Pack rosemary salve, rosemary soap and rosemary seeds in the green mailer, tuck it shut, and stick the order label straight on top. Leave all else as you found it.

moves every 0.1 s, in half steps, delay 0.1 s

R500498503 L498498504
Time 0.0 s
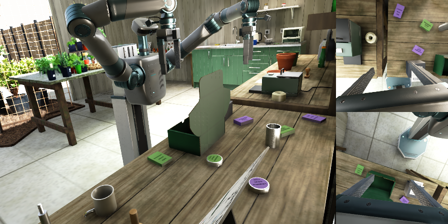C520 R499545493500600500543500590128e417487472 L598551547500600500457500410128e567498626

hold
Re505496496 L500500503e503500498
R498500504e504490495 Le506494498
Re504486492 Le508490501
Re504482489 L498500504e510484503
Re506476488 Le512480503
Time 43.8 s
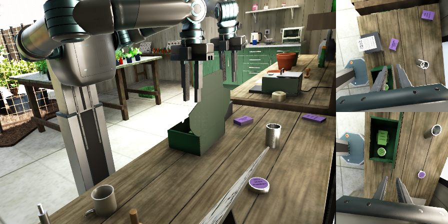C520 R515558420495600493581500441031e436490402 L558558479505600507581500441033e534478557

R494530499501500502500 L497530502501500502500
R493546498 L500546503
R495552496 L501552504
R495550496 L501550504
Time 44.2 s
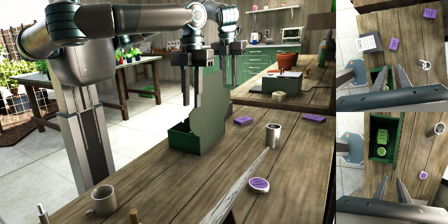C520 R514565419494600493581501441031e436494401 L558565480504600508581501441033e534482556

R494546499 L499544506
R494534499 L498534504
R496520501
L497506502
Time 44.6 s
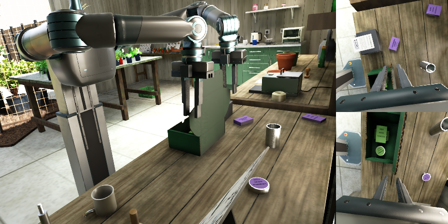C520 R514571419494600493581501441031e436497401 L559571480504600508581501441033e535485556

hold
hold
L497498500
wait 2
L497496500
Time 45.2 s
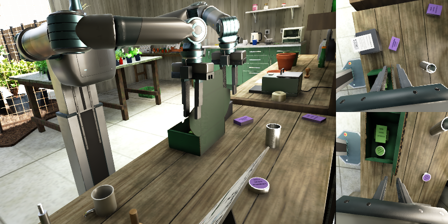C520 R514572419494600493581501441031e436498401 L559572480504600508581501441033e535485556

hold
hold
R496498501500500500469 L496496501500500500467
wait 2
R497498500 L498498501
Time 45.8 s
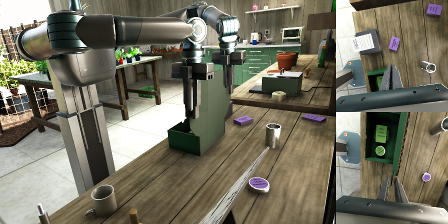C520 R514572419494600493581501441003e436498401 L558571480504600508581501441002e535485556

R494498502499506498500 L495498504499494498500
R489498506498516497500 L489498506498484497500e498492501
R482498513496528495500 L483498510496472495500
R477498517497538492500e490494490 L477498512495462494500
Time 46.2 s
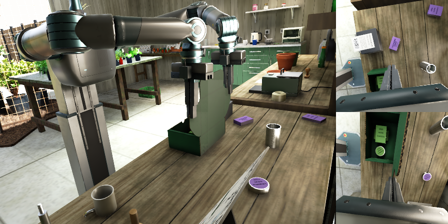C520 R514572420494600493579500439002e435498400 L558571481505600507583500444002e535485557

R477500519497544492500e487492490 L472500513494456495500
R478500521496546491500 L471500514492454493500
R479500523497546490500 L470500513492454493500
R479502523498546491500 L470502510492454496500
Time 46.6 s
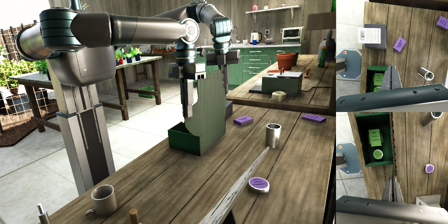C520 R510572423497600491562495421002e433496398 L554572483507600505594495466002e535482561

R481502524498546491500 L469502508492454496500
R481502524500546490500 L470504507492454496500
R483504525499546488500 L469504505489456496500
R485504526499546488500 L469504505490456497500
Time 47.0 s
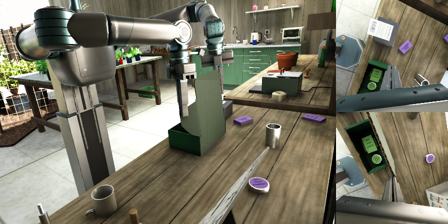C520 R507573427501599490534490407002e430495396 L549572484510599502599490496002e535481565

R487504527502546489500 L471504504490454497500
R487504527502544489500 L470504503489454498500
R490506527502544489500 L470504500489454498500
R490506527500544487500 L472506499488456497500e500498503
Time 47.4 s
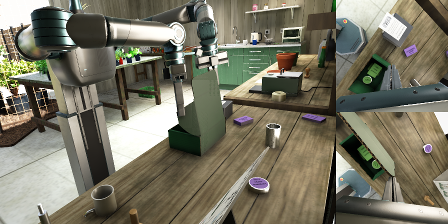C520 R505573431505599489510489401002e429496395 L544573485512599499597489521002e535480567

R492506526502546486500 L470506497488456497500e499496498
R493506528502544486500 L472506496486456498500
R495508526504544485500 L472506496486456498500
R496508525503544483500 L474508495483456497500
